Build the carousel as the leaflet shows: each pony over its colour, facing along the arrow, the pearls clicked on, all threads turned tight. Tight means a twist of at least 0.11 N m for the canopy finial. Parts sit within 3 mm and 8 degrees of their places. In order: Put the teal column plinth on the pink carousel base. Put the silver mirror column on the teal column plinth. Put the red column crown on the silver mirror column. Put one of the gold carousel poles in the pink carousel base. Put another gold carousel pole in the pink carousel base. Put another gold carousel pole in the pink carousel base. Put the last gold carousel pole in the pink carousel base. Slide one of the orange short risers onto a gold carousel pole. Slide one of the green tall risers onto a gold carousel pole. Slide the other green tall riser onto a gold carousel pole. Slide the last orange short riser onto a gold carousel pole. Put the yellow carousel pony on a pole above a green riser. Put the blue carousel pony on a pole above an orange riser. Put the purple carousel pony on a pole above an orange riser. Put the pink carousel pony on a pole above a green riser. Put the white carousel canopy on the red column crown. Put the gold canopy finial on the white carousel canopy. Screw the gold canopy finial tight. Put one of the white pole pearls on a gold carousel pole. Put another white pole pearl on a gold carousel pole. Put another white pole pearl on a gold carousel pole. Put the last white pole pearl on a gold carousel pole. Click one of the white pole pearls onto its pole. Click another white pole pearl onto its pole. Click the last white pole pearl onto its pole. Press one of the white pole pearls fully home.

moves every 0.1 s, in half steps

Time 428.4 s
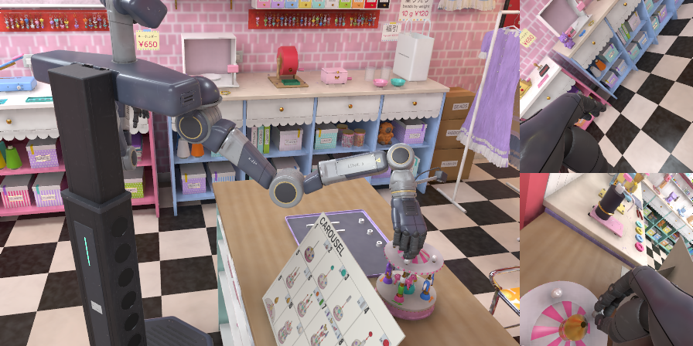C526 R596666480500600500507500400000t516537624i524551626m506552625r490540566l478539560e521643518 L382658686500600500484500401096t515512623i521394624m504394625r487393622l472396602e377673624

Rt499504500
Rt499505500
Rt500505500
Rt501504498i499498499m500498499
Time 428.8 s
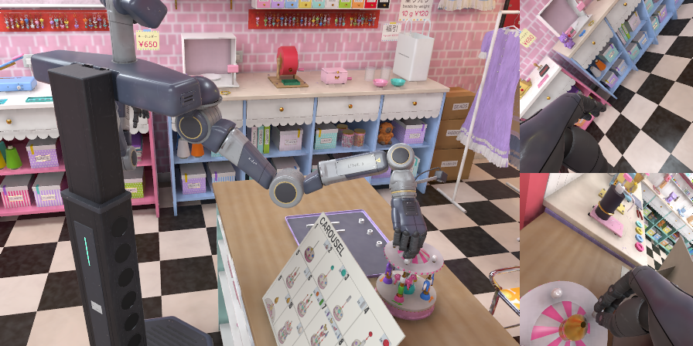C526 R596666480500600500507500400000t515540625i524551626m506551625r490540566l478539560e521643518 L382658686500600500484500401096t515512623i521394624m504394625r487393622l472396602e377673624

Rt501508497i498496498m500496498r500500498l501501498
Rt500503499i499498499m500498499r500500497
Rt500503499r500500497l501500497
R498504498r500500497l500500498
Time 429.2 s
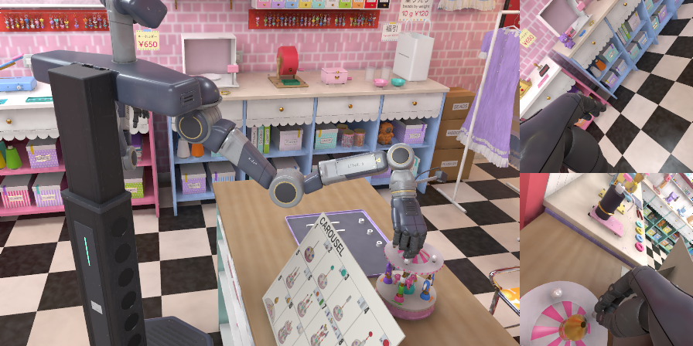C526 R596666480500600500507500400000t515541624i523550625m507550625r490540563l479540557e521643518 L382658686500600500484500401096t515512623i521394624m504394625r487393622l472396602e377673624

R497508496r500501498l500500498
R495510497r500501498
R496510499
R498514500m500499500
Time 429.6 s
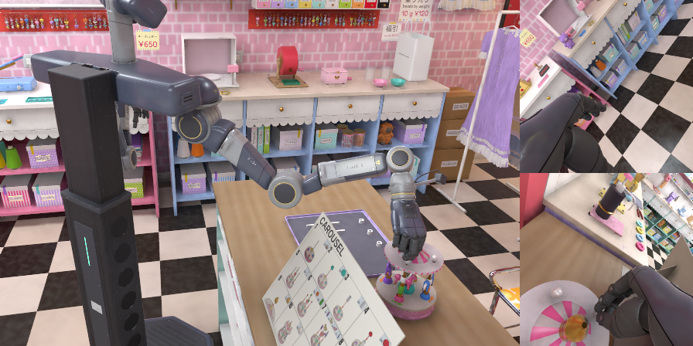C526 R595668480500600500507500400000t515541624i524550625m506549625r490541561l479540555e520643518 L381658686500600500484500401096t515512623i521394624m504394625r487393622l472396602e377673624

R498516500t501509497i499495498m499496498
R498520500t501507498i499494498m500496499r499501499l500501499
R498524498m500496499
R498530498t501508497i498494498m500496499
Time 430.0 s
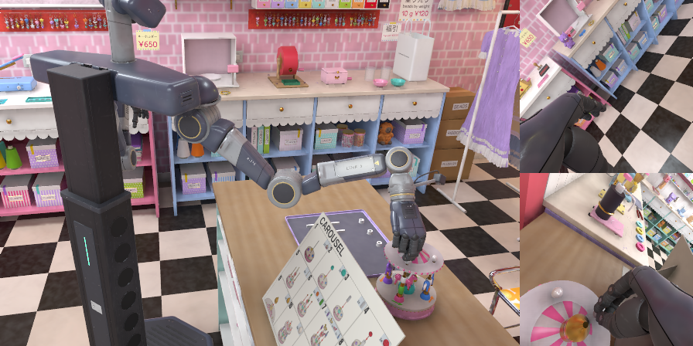C526 R596668480501600499507499400000t516541624i524549625m506548624r490542560l478540555e520644519 L381659686500600499484500401096t515512623i521394624m504394625r487393622l472396602e377673623

R498534500t500510496i498494498m499496498r500500499
hold
Rt501512496i497493497m499495498r500501498l500500498
R498524498t501513496i498495498m500496498
